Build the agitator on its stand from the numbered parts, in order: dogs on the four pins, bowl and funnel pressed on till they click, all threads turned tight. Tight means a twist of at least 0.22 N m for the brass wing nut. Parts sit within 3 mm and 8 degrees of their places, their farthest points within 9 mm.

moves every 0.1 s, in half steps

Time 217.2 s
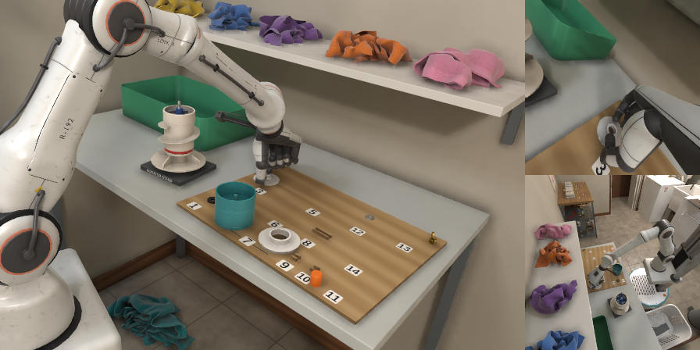C526 R518636526501600503533497595014t524542655i525593657m509562605r486557593l470555585e449523424

Ri501495500
Rt500501500i500495500
Ri500495500
Rt500498499i500498499
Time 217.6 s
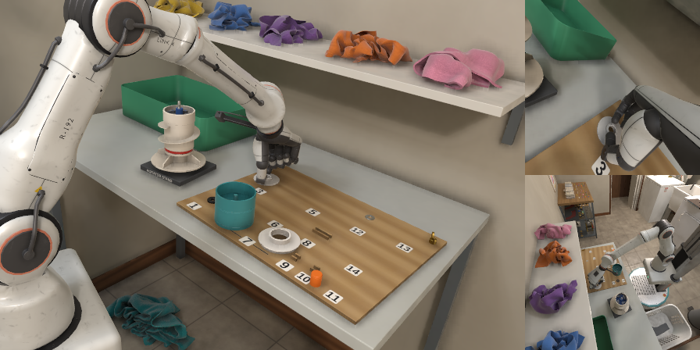C526 R518636526501600503533497595010t524544655i525588658m509562605r486557593l470555585e449523424

Rt500501498i500497498m500500496r500501497l501501497
Rt500502498r500500496l501501496
Rt501505498i501495498m500500495r500500496
Rm500500496r500500496l501501496
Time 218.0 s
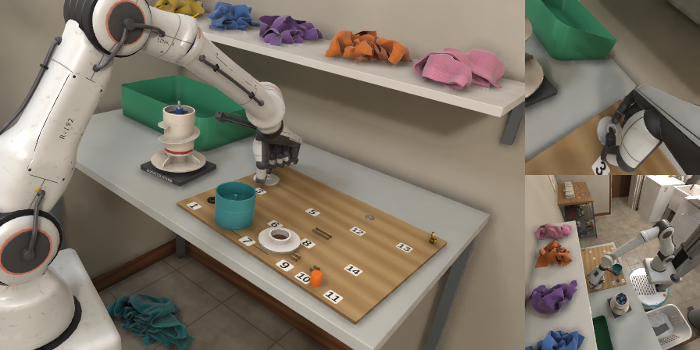C526 R518636526501600503533497595011t525543654i525588657m509562600r486557589l470556581e449523424

Rm500500496r500500496
Rm500500496r500501496l501501497
Rm500500496r500501496l500501497
R501496498t500505499m500500496r500501496l500501497
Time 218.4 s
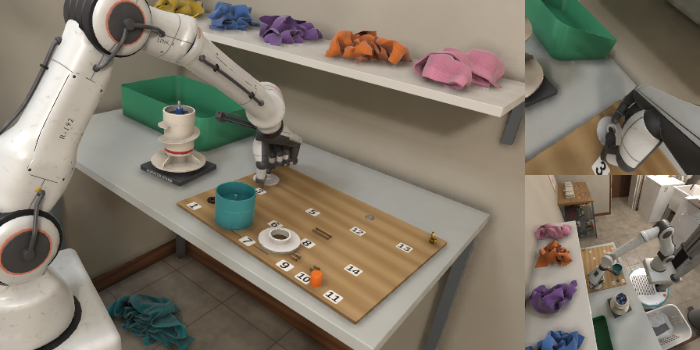C526 R518636526501600503533497595011t525543654i525588657m509562595r486558585l470558577e449523424

R501492498m500500496r499501496l500501497
R498486499m500500496l500501497
R494476498m500501497r499502498
R485464499
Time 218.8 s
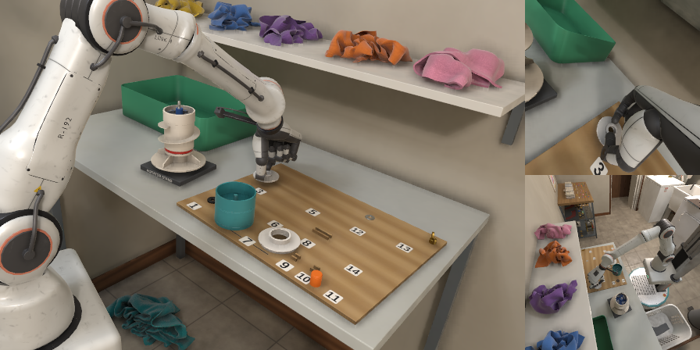C526 R518634526501600503533497595011t525543655i525588657m509563590r486559581l469559573e448523424

R470448501
R449434504m500501499r500502499l500500499
R434424505
R430420506
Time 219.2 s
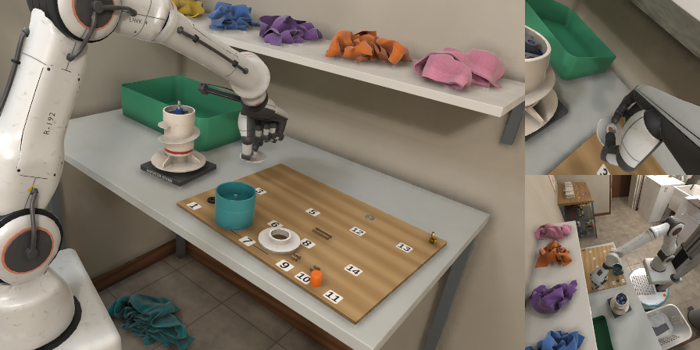C526 R508620527501600504533496594012t525543655i525588657m509564589r486561580l469559572e440518418

R427420507
R423422507
R423422505
R425422506
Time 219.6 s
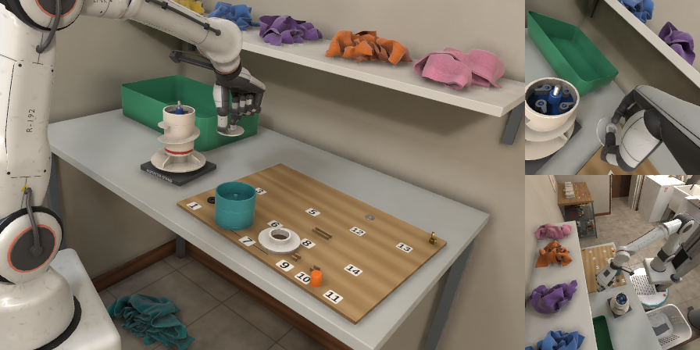C526 R490601529502600504533496594012t525543655i525588657m509564589r486561580l469559572e430513410

R424422508
R425426506
R425430506
R436442506
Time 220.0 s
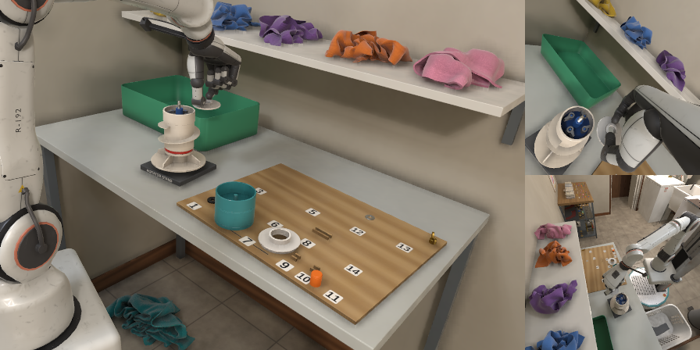C526 R474586531502600504533496594012t525543655i525588657m509564589r486561580l469559572e424511403

R449460504
R465480502
R483498500
R496506499
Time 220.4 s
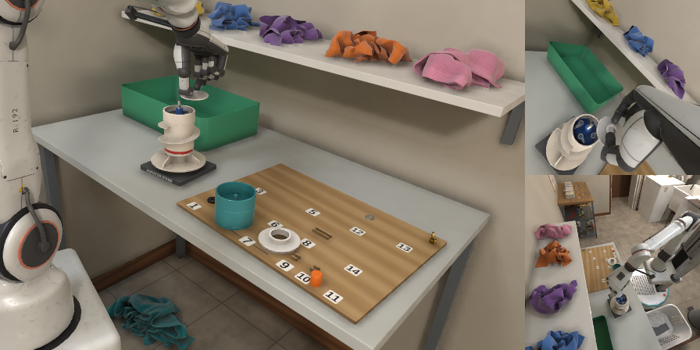C526 R467583532502600503533497594012t525543655i525588657m509564589r486561580l469559572e422511401

R501504498
hold
hold
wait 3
R489500500
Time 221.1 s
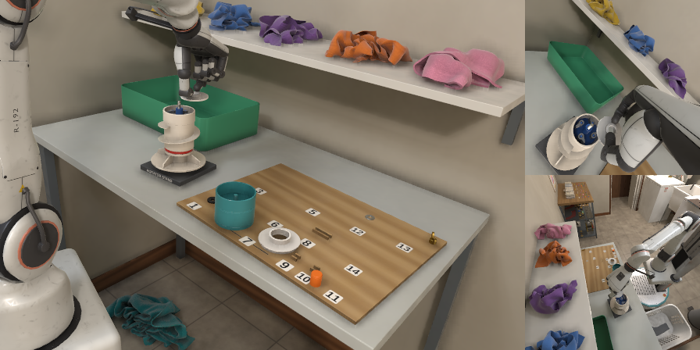C526 R467583532501600503533497594012t525543655i525588657m509564589r486561580l469559572e422511401

R477500504
R463502508
R458504510
R465514508499498502500
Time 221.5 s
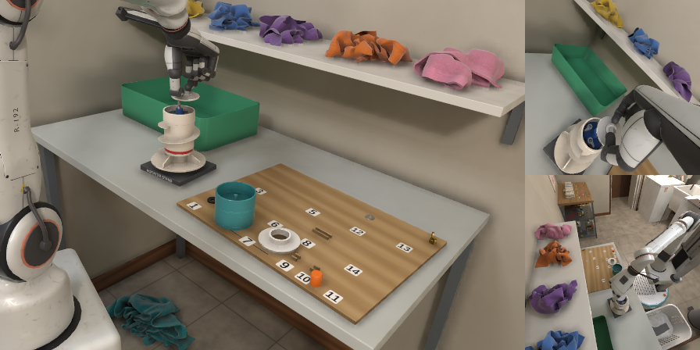C526 R460585534501600503533497594012t525543655i525588657m509564589r486561580l469559572e421511401

R476522506
R489532502501500503500
R496534499
R501528496
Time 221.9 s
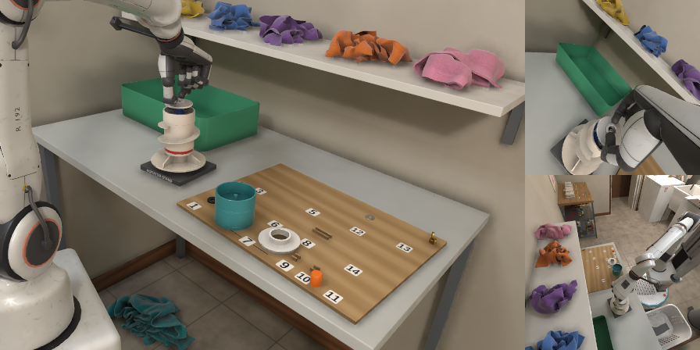C526 R457591535500600503532497595012t525543655i525588657m509564589r486561580l469559572e421511402

R501520496
R501514498
R499510497
R499504497
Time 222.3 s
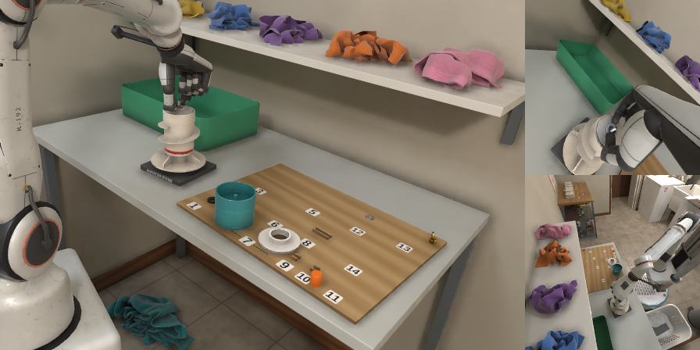C526 R457595535500600503532497595012t525543655i525588657m509564589r486561580l469559572e421511403

hold
R501498498
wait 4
R501500496
R501504498
